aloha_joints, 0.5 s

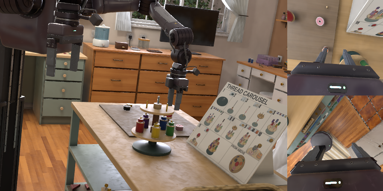R joints 7 127 -1 127 -69 32 131, 366 -354 339, 0 0 -100, 0 -100 0, 110. L joints 106 45 -125 91 -66 9 -2, 527 298 144, -1 0 -100, 68 -73 -1, 52. Torso joints 816. Base. Camera 914 -1335 542, -30 93 -22, 94 33 13
[1.842, 0.794, -2.187, 1.596, -1.149, 0.162, -0.040, 0.48, 0.114, 2.211, -0.016, 2.225, -1.212, 0.563, 2.291, 1.00, 0.816, 0.000, 0.000, 0.000]

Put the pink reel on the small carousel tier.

[1.650, 0.889, -2.165, 1.345, -1.054, 0.145, -0.348, 0.48, 0.117, 2.207, -0.022, 2.226, -1.212, 0.560, 2.289, 1.00, 0.817, 0.000, 0.000, 0.000]
